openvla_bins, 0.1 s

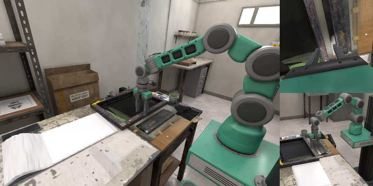R 10 116 833, -4 91 40, 72 31 -62, 54. Camera 1313, 5 -92 -40

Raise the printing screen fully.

121 137 131 128 128 128 121
